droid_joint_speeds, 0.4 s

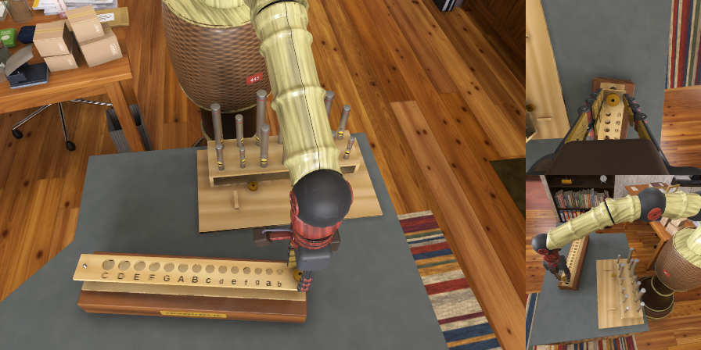R joints 18 66 9 39 0 65 -82, 822 -257 147, 0 0 -100, 90 -44 0, 39. Torso joints 306. Camera 1012 -478 860, -49 32 -81, 52 85 2

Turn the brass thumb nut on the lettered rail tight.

[-0.01, -0.01, 0.01, 0.01, -0.02, -0.01, -2.03, 0.71, 0.000]
